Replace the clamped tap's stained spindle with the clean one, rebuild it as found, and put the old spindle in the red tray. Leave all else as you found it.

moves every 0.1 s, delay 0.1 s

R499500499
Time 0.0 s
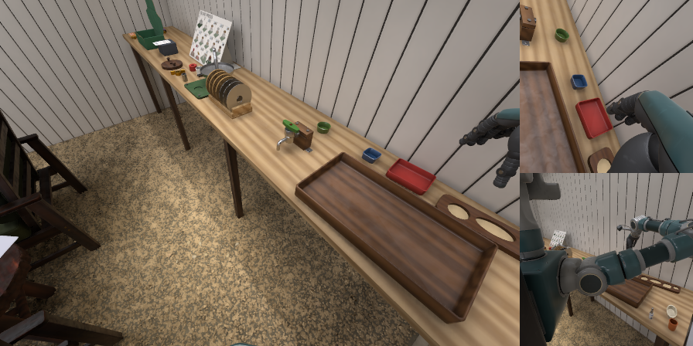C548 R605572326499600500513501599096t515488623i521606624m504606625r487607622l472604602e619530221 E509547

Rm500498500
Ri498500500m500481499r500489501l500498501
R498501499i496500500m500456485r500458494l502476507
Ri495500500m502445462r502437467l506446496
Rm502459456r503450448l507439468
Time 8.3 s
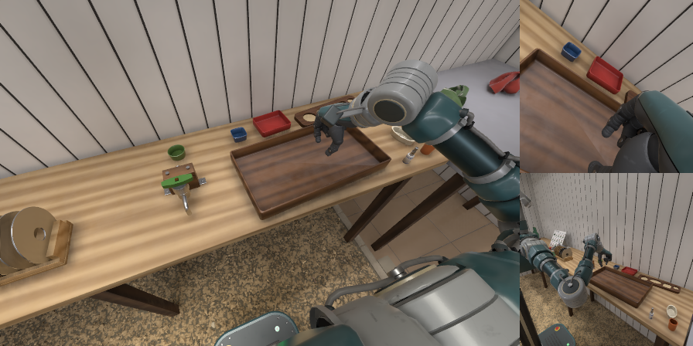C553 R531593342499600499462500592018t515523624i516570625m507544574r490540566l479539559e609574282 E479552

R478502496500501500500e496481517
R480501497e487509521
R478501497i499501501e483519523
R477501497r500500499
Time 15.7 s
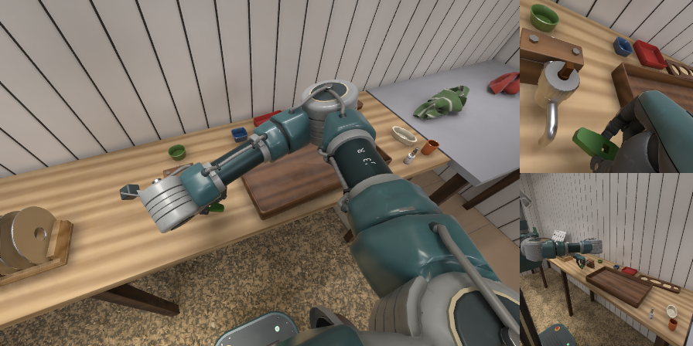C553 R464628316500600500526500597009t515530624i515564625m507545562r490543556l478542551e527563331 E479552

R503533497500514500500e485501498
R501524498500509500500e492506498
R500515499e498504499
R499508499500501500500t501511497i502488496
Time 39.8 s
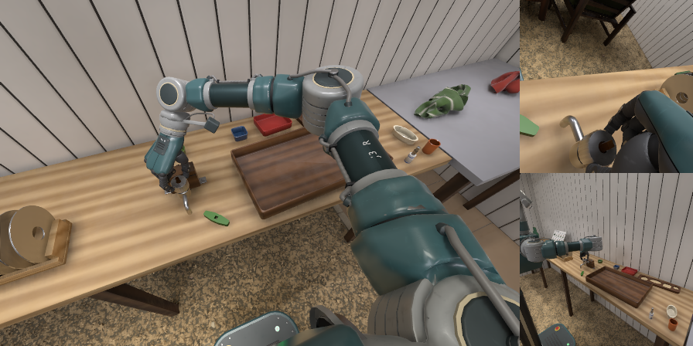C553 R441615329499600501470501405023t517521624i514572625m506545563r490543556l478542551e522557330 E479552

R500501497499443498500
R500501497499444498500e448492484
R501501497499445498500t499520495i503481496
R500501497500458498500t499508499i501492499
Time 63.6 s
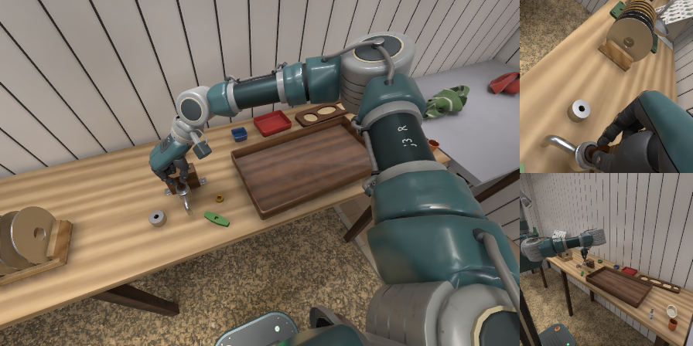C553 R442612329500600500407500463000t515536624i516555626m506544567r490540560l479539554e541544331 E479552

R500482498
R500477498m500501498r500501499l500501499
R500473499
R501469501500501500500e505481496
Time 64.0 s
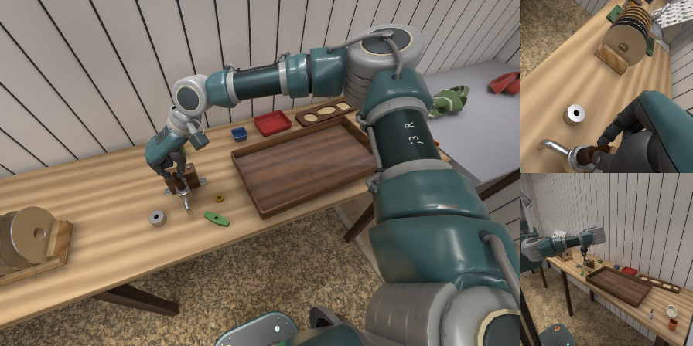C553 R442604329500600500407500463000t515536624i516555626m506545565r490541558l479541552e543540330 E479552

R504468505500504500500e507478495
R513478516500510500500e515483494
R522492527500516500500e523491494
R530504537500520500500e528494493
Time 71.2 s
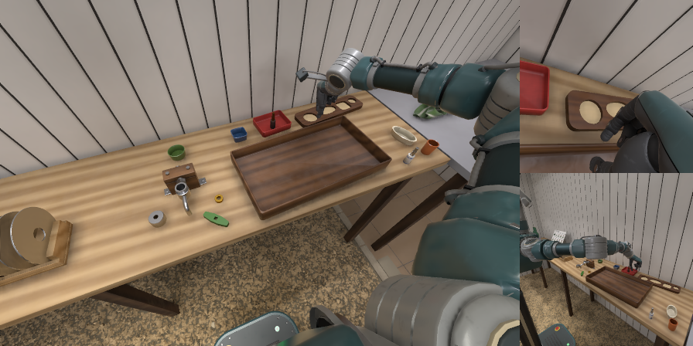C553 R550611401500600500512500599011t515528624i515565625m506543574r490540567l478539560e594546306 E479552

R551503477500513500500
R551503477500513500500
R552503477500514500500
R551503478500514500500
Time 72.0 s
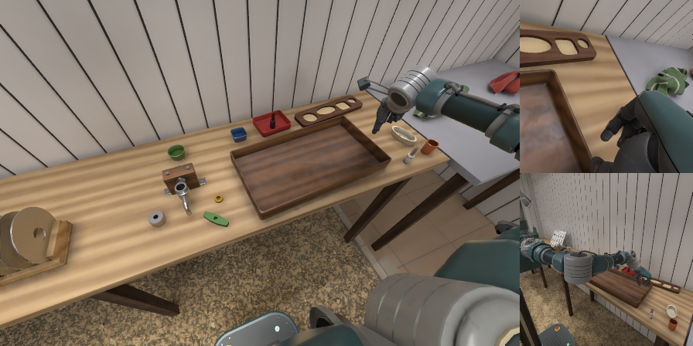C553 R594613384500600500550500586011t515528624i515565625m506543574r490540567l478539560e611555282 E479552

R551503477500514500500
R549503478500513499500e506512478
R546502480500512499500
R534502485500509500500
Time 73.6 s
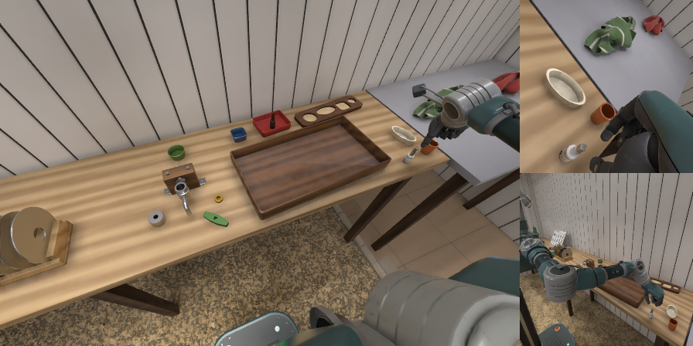C553 R625615372500600500572500570011t515528624i515565625m506543574r490540567l478539560e615561271 E479552

R498502502500497500500
R498505504500493500500
R498512505500491500500
R498519504500492500500
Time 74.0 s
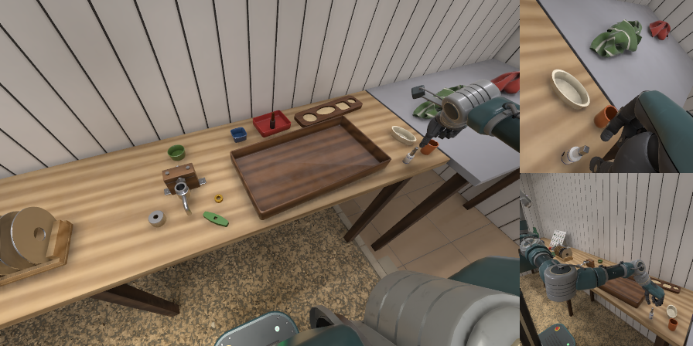C553 R624617374500600500566500575011t515528624i515565625m506543574r490540567l478539560e615560272 E479552

R498522503500495500500
R499520501
R500514499
R499508499
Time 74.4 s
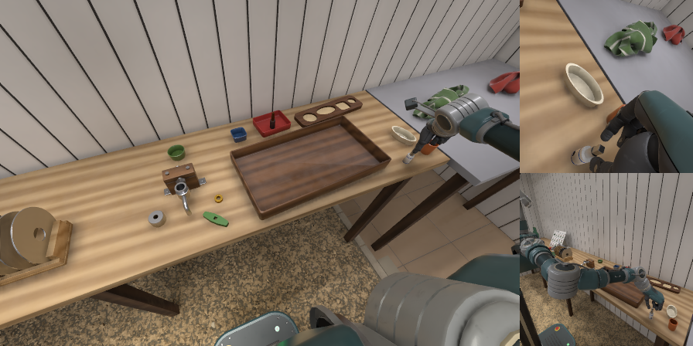C553 R624625375500600499563501578011t515528624i515565625m506543574r490540567l478539560e615559274 E479552

hold
hold
hold
Rt500504500i501495500
hold
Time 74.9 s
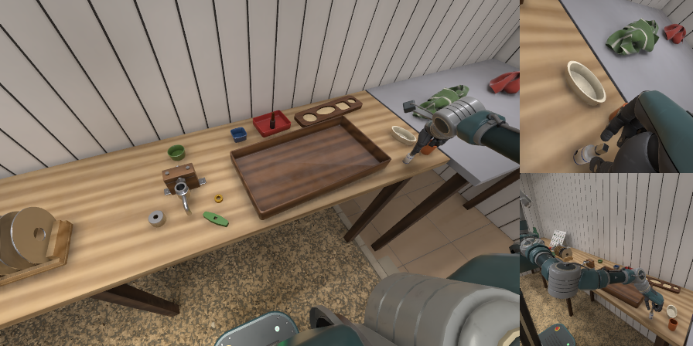C553 R624626375500600500563500578010t515529624i515564625m506543574r490540567l478539560e615559274 E479552

Ri501495500
Rt500503500i500495500
Rt500503500i500495500
Ri500495500
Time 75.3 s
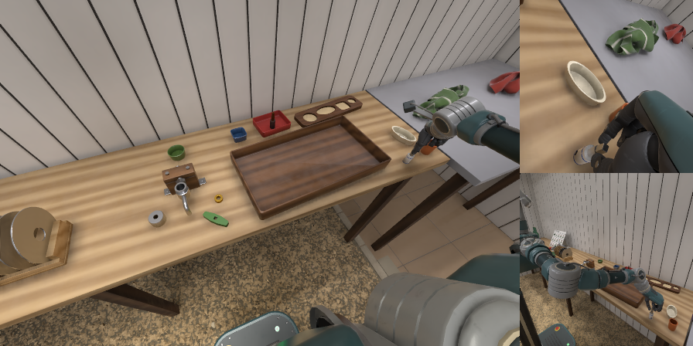C553 R624626375500600500563500578002t515534624i516557626m506543574r490540567l478539560e615559274 E479552

Rt500503500i501495500
Rt499499500i500499499
Rt500504499i501495498m500500499r500500499l501500499
Rt500507498i501493497m500500497r500500497l501500497
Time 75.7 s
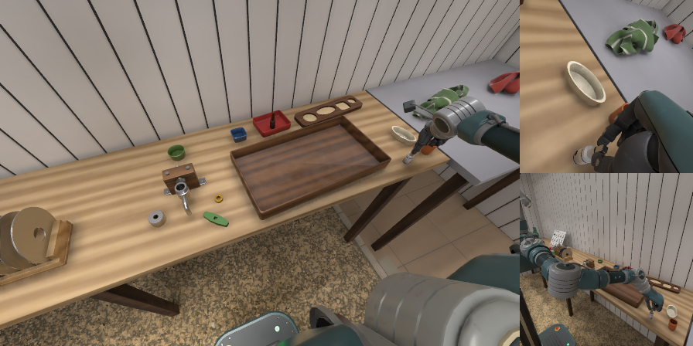C553 R624626375500600500563500578001t515534624i516555625m506543574r490540566l479539560e615559274 E479552

Rt501507498i501494498
Rt501507498m500500497r500500497l501500497
Rm500500497r500500497l500500497
Ri501494498m500500497r500500497
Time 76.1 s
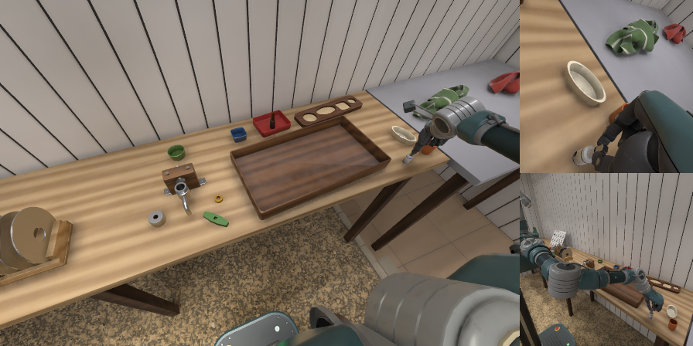C553 R624626375500600500563500578000t515535624i516555625m507544570r490540562l479539556e615559274 E479552

Rm500500497r500500497l500500498
R499497498501499500500m500500497r500501497l500501498
R499492498501498500500
R493485497500496500500m500500497l500501498
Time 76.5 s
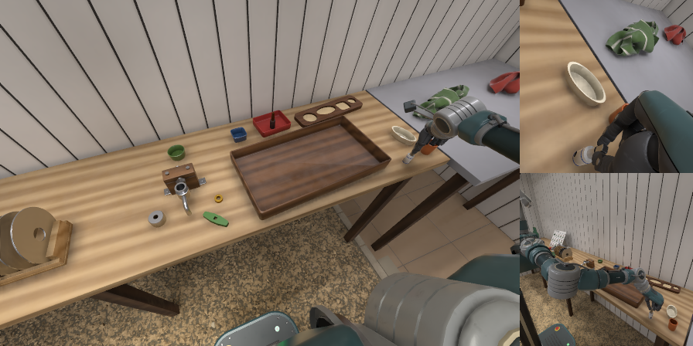C553 R624624375500600500562500579000t515535624i516555625m507544567r490541559l479540553e615560273 E479552

R482477495500494500500
R469473492500492500500m500501498r500501499l500501499
R458473490500492500500
R451475488500492500500
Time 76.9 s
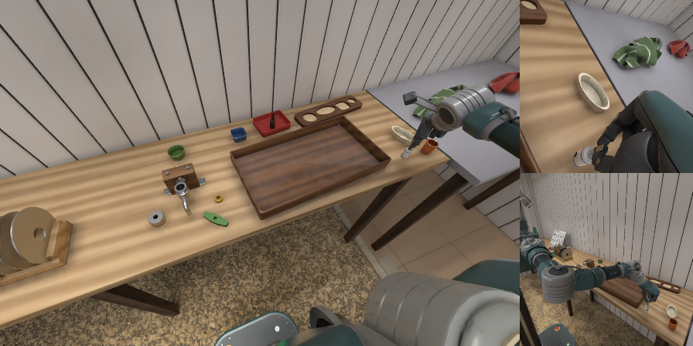C553 R612614372500600500553500585000t515535624i516555625m507545564r490541558l478541552e616561268 E479552

R449476488500491500500e500504498
R449477488500491500500
R448476488500491500500
R448478488499491500500
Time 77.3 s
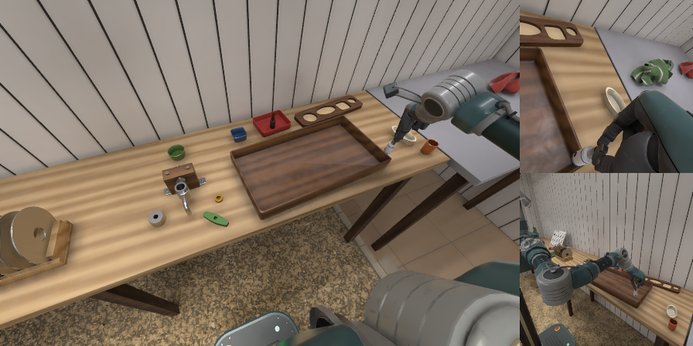C553 R591603367500600501542499591000t515535624i516555625m507545564r490542558l478541552e616562268 E479552

R447481488499491500500
R446487487500491501500
R444494487500491501500
R444498487500491500500
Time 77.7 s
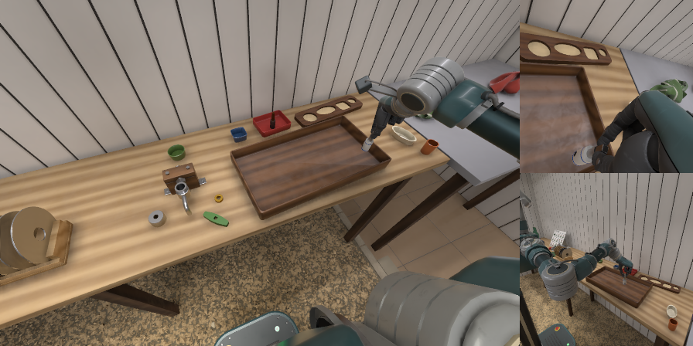C553 R568597361500600500529500596000t515535624i516555625m507545564r490542558l478541552e615558273 E479552

R443500487500491500500
R443500487500492500500
R443500487499492500500
R443500487500491500500
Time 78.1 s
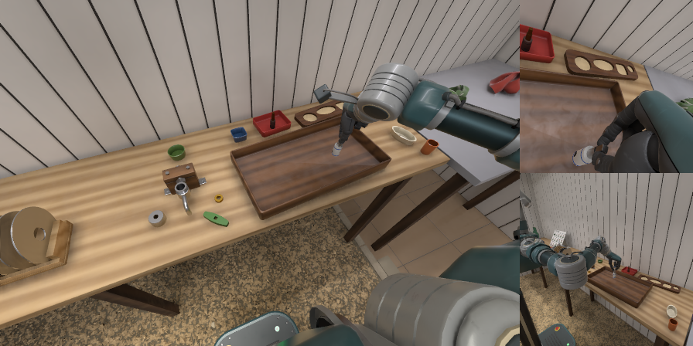C553 R544597355501600500517500599000t515535624i516555625m507545564r490542558l478541552e610553285 E479552

R443501486500491501500e481482532
R443501486500491501500e477478534
R443500486500491500500e474477535
R444500486500491500500e468480535
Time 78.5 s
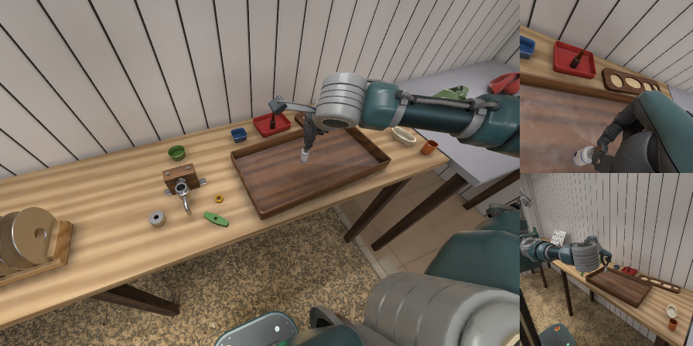C553 R521598349500600500504500600000t515535624i516555625m507545564r490542558l478541552e600545300 E479552

R443500487500491500500e465482535
R443500486500491501500e460483533
R443500486500491501500t502507498i501495498r500501499e458482530
R443500486500491500500e455484528
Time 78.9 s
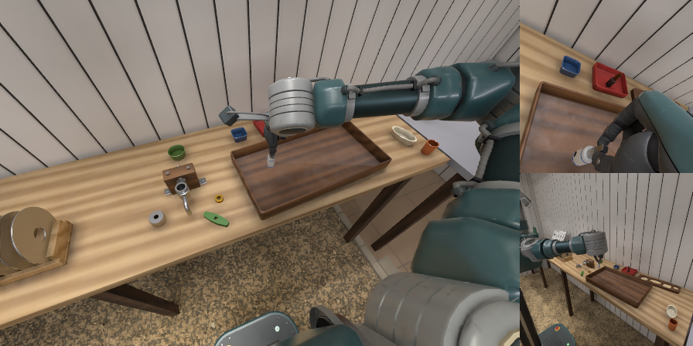C553 R497597343500600500491500600000t515535624i516555625m507545564r490542558l478541552e582538315 E479552

R443500486500491500500e452486525
R443501486500492501500e452487521
R444501486500492501500
R444500486500491500500
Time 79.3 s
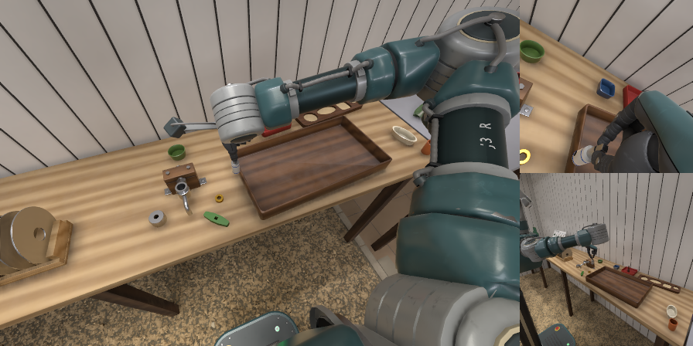C553 R474597337500600500479500598000t516536624i516555625m507545564r490542557l478541552e560534325 E479552

R444500486500491500500
R444500486500491500500e450492507
R446501487500491501500e453492503
R454503489501493501500
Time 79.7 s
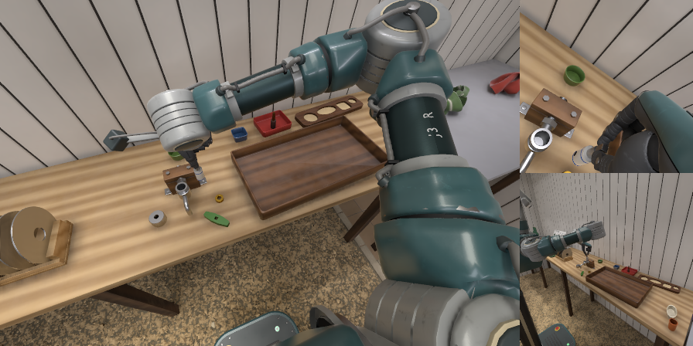C553 R451597332501600500466501594000t516536624i516555625m507545564r490542557l478541552e538533329 E479552

R467508491501495501500
R482509494500497500500
R493508497
R499506499
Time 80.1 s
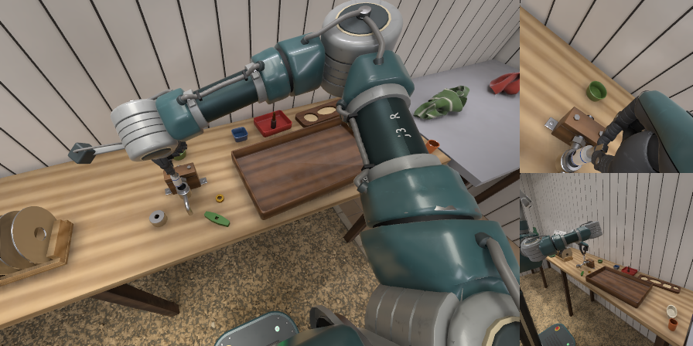C553 R442600329501600500461501592000t516536624i516555625m507545564r490542557l478541552e530535329 E479552

hold
hold
hold
R499502499501500500500
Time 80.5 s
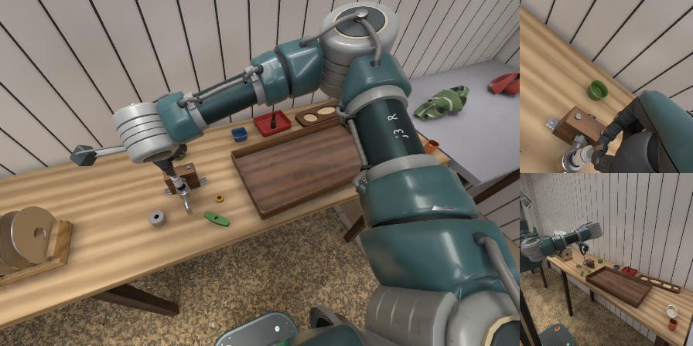C553 R442601329500600500461500592000t516536624i516555625m507545564r490542557l478541552e530535329 E479552

R499504499501499500500
R500505499501498500500
R500506500
R500506500501499500500
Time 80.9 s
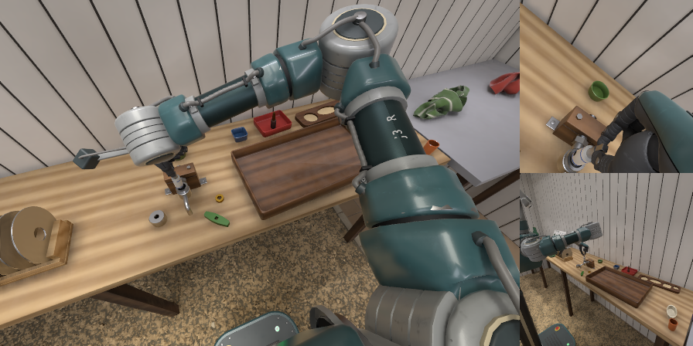C553 R442603329500600501459499591000t516536624i516555625m507545564r490542557l478541552e530536330 E479552

R500506499
R500506499501500500500
R500506499
R500507499
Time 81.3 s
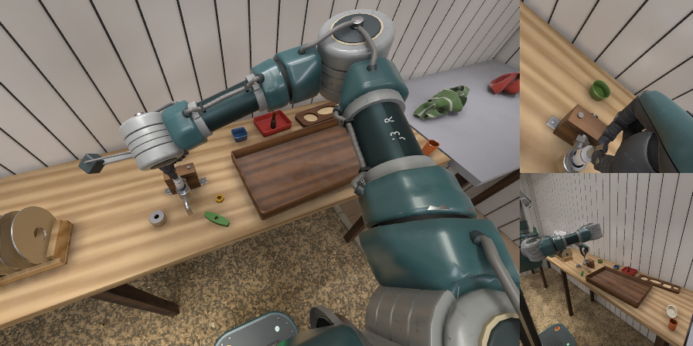C553 R442605330500600502459498591000t516536624i516555625m507545564r490542557l478541552e530538330 E479552

R499507499
R499506499
R499506499
R500506498
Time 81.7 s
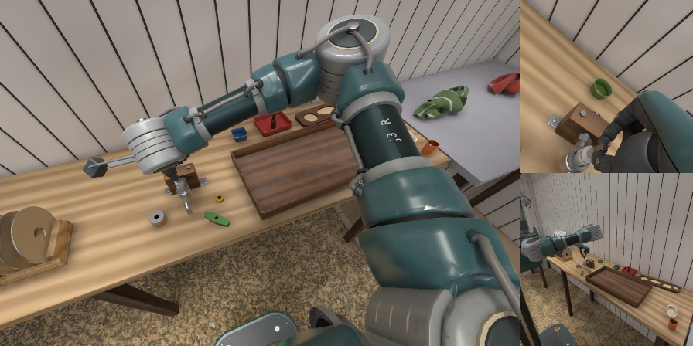C553 R442607330500600502459499591000t516536624i516555625m507545564r490542557l478541552e529539330 E479552

R500506498
R499506499
R499507499
R499507499e499495499
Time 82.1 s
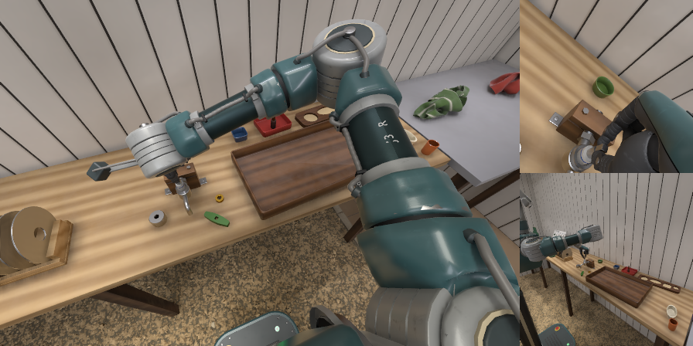C553 R442610330500600502459498591000t516536624i516555625m507545564r490542557l478541552e529541330 E479552

R500506499
R500506499
R500506498
R499506499
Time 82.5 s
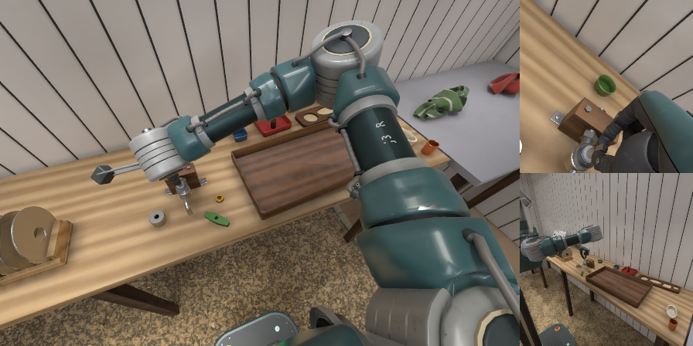C553 R442612330500600502459499591000t516536624i516555625m507545564r490542557l478541552e528541330 E479552

R499506499
R499505499
R500501499
hold
hold
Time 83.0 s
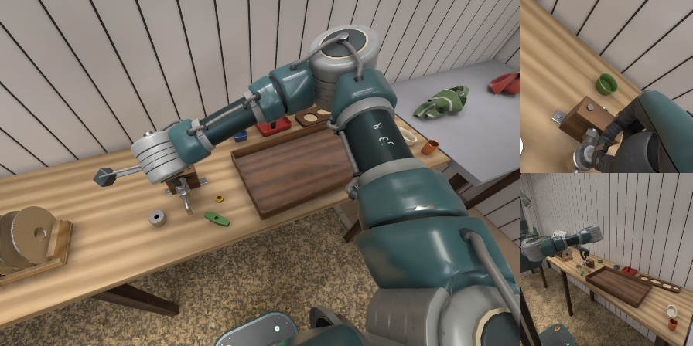C553 R442613330500600502459498591000t516536624i516555625m507545564r490542557l478541552e528542331 E479552

R499501498
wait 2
R500500499t500505499i501495499
Rt500502499i500498499
Rt500499500i500500499
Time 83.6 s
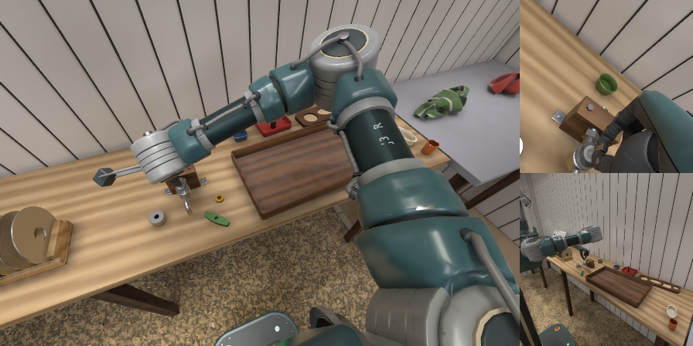C553 R442613330500600502459499591000t516536624i517555625m507545564r490542557l478541552e528542330 E479552

Rt500499500i500501500
R499500499t500499500i500502500
Rt500498500i499502500
Rt500496500i499504500
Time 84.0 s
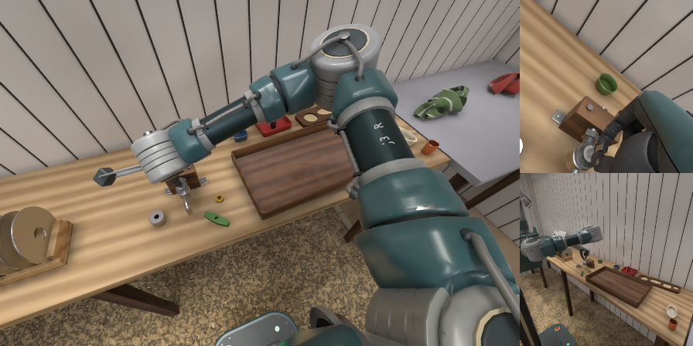C553 R442613330500600502459499591002t516534624i516557625m507545564r490542557l478541552e528542330 E479552

Rt500495500i499507500m500500502r500499504l500499502
Rm500497505l501497503
Rt500499500m500498505l501498504
R500499498t500495500i500507500m500500503r500500502l501498503
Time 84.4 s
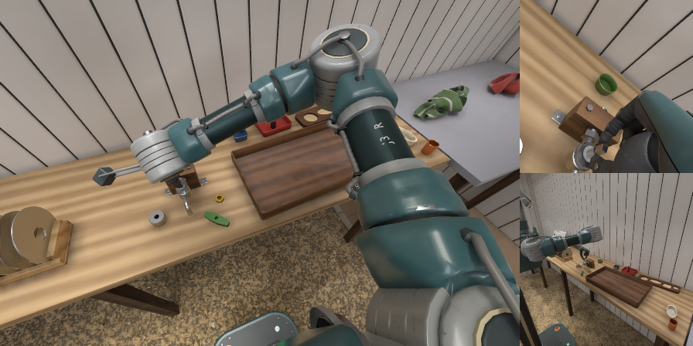C553 R442613330500600502459499591009t516529624i515563625m507543568r490541560l479539554e528542330 E479552

R500496498500499500500t500491500i500509500m500500502r500500502l500500502
R504493499500494500500m500499503l500500502
R510491500500487500500t499495500m500499503r499500502
R518494501500478500500m499501503l500500502
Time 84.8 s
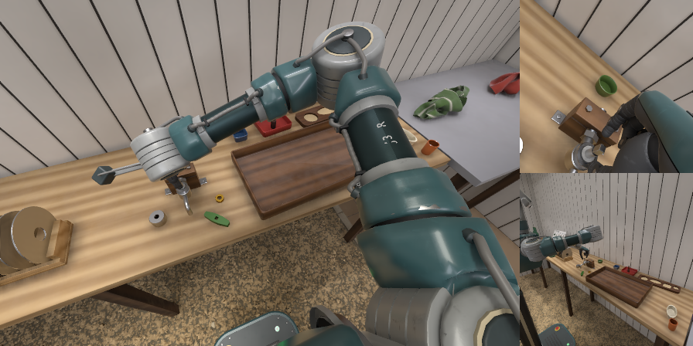C553 R443611330500600502454499589021t516521624i515572625m507542571r490541563l479539557e534540330 E479552

R524499501500469500500r500500502e553494495
R525506502500465499500m500501502e551494492
R522511501500464499500
R518518500500463499500r500499501
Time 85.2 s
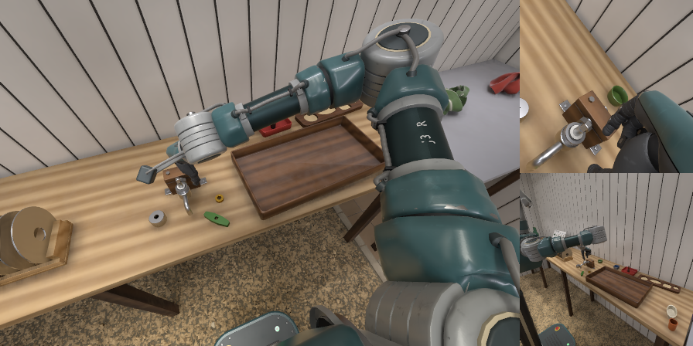C553 R452610331500600501420499560023t515520624i515573625m506543574r490541565l478539559e553540328 E479552

R515523500500463499500e523493493
R513523500500466500500r500499501e511491495
R510520501500470500500e508503498
R510519501500472500500e514525499
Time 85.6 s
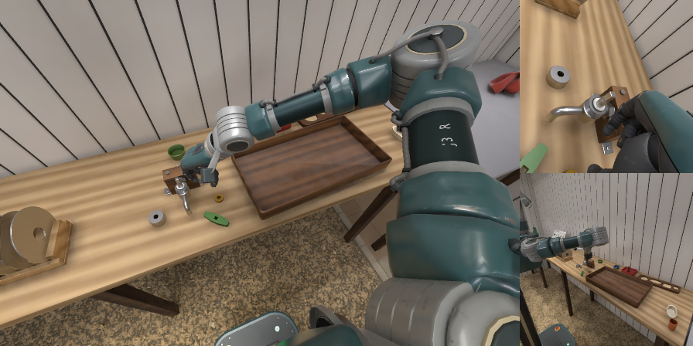C553 R459619332500600501401499514023t515520624i515573625m506543574r490540566l478539559e559541327 E479552

R511521500500471500500e515537499
R512521499500470499500
R508516498500476499500
R504510498500484500500
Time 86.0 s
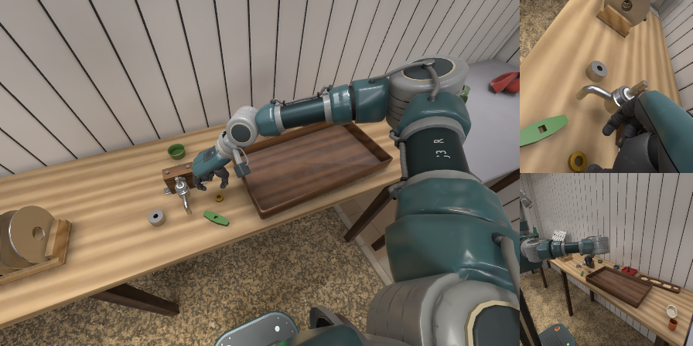C553 R463626332500600500404500473023t515520624i515573625m506543574r490540566l478539559e562554327 E479552

R502505498
hold
R500501499
hold
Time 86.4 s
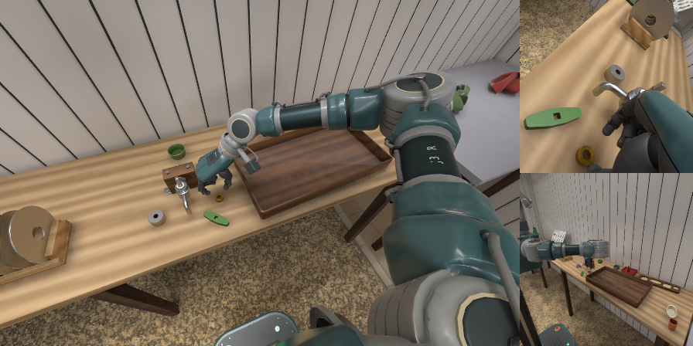C553 R464628332499600500407500464023t515520624i515573625m506543574r490540566l478539559e562556327 E479552

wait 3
R500501499
hold
hold
R499501499
hold
R499503498
R499505498
R499510499500499500500
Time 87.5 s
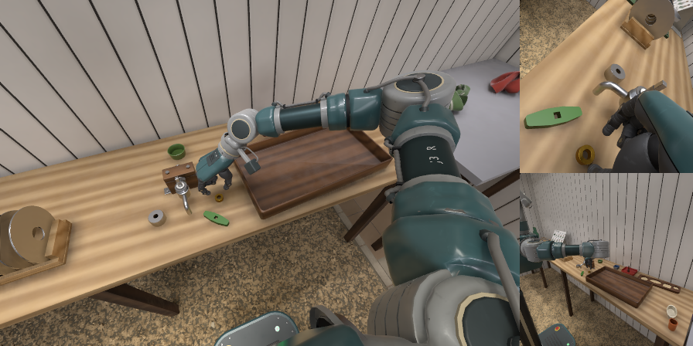C553 R464629332499600500407500464023t515520624i515573625m506543574r490540566l478539559e562556327 E479552

R499516500
R499519499
R500519499
R500515499e496500501
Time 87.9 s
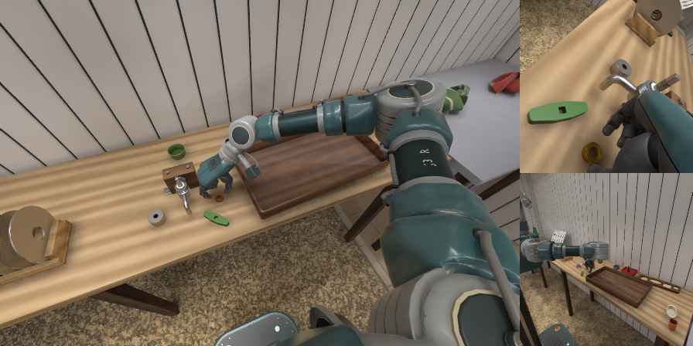C553 R464635332499600500407499464023t515520624i515573625m506543574r490540566l478539559e561561327 E479552

R499509499t500504500i500497500m500500499r500500499e497496501
R499504499t500501500i499499500m499500500r499500500e500497500
Rt500501500i500499500r499500500
Rt500505499i500495499m500500499r500500499l501501499
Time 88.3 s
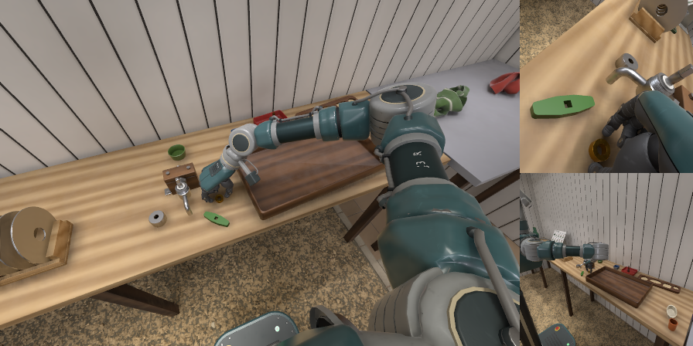C553 R464640332499600500407500464020t515522624i515572625m506543574r490540566l478539559e560562327 E479552

Rt500499500i500501500m501500500r501500500l500500501
Rt500503500i500497500m500500499r500500499l501500500
Rt500499501i500501501m500500501r500500501l500500501
Rt500503501i500497501
Rt500503500i500496500
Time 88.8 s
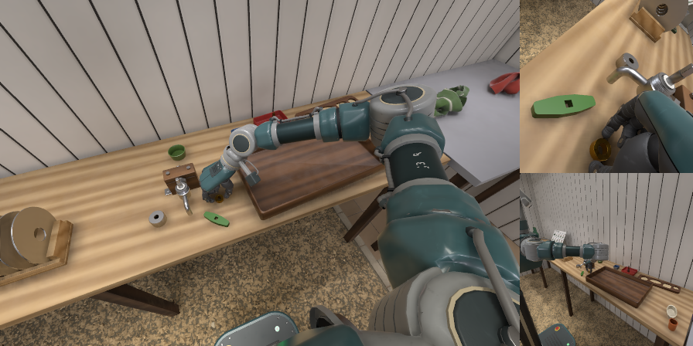C553 R464639332499600500407499464017t515524624i515570625m506543574r490540566l479539559e560562327 E479552

Rt500505500i500495500
R500501499500500499500t500505500i500494500
Ri500495500
R499501499t500501499i500497499
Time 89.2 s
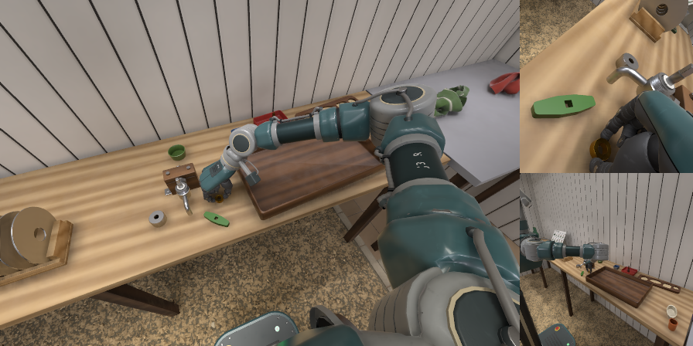C553 R464639332500600500407500464011t515528625i515566626m506543574r490540566l478539560e559562328 E479552

Rt501505498i501493497m500500498r500500498l500500499
Rt501508497i501491497m500500497r500500497l501500497
Rt501509498i501493498m500500497
Rm500500497r500500497l501501497
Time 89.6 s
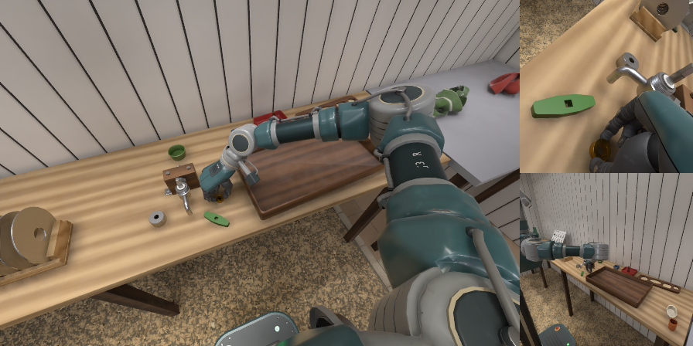C553 R464640332500600500407500464010t515528624i515564625m506543572r490540564l479539558e559562328 E479552

Rm500500497r500500497l501501497
Rm500500497
Rm500500497r500500497l500500498
R500498499
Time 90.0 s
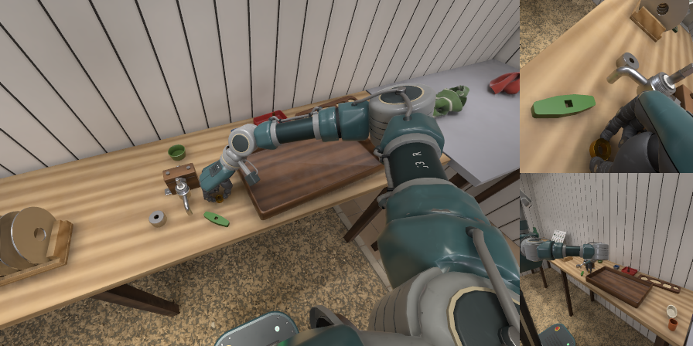C553 R464640332500600500407500464010t515528624i516564625m507543569r490540561l479540555e559562328 E479552

R500493499500498500500m500500497r500501497l500500498
R498483499500495500500
R496471498500493500500m500500497r500501498l500501498
R490462498501491500500
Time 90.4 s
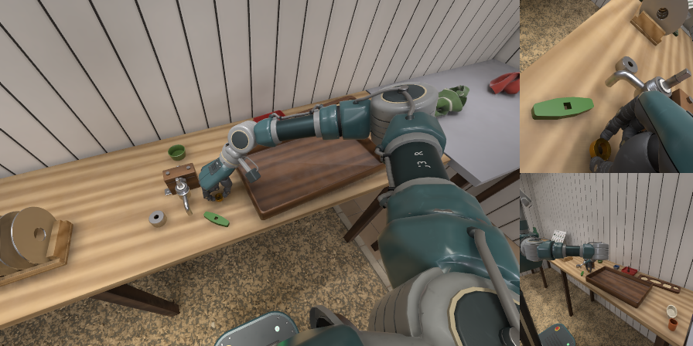C553 R464634332500600500409500459010t515529624i516564625m507543565r490541558l479540552e560560328 E479552

R483457497500490500500e487479505
R476455496500489500500m500501499r499501499l500501499e479477506
R471455494500489500500e474477506
R468459494500490500500
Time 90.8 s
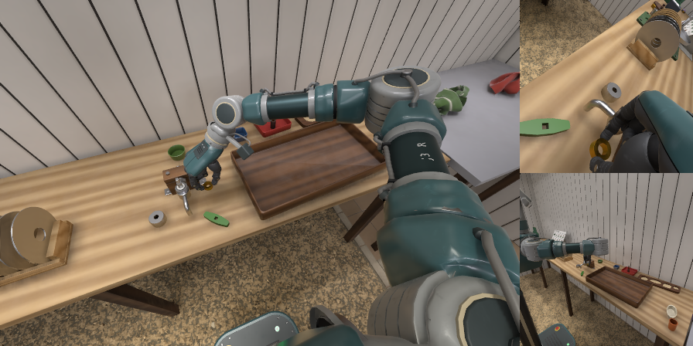C553 R456616331500600500416500446010t515529624i516564625m507544563r490542556l478541551e551552330 E479552

R467466494500490499500m500501499r500502499
R471479495500492499500
R478494496500494500500
R487504497
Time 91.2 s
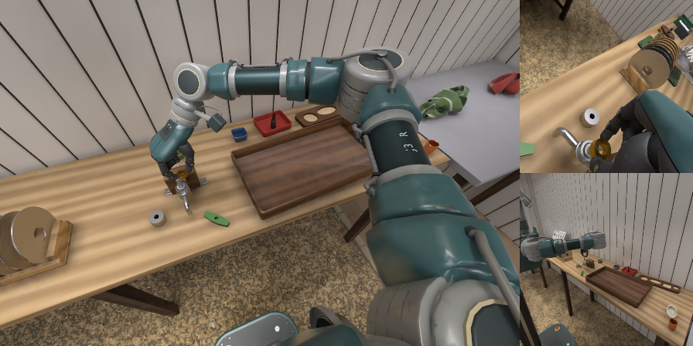C553 R444604329500600500424501435011t515529624i516564625m507545562r490543556l478542551e539549331 E479552

R494507498
R498506498
hold
hold
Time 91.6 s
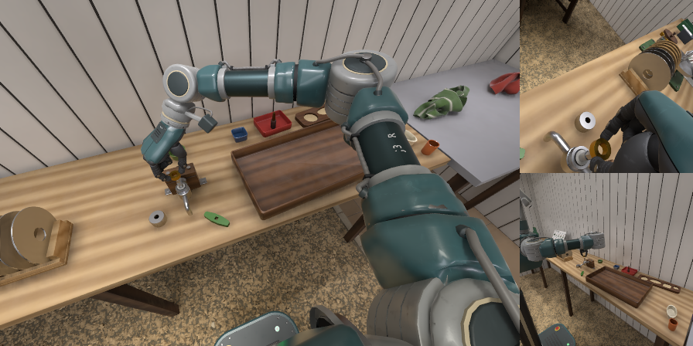C553 R442606329500600500425500434011t515529624i516564625m507545562r490543555l478542551e537550331 E479552

hold
R500501499
R500502500
R500503500
R500504500
R499504499
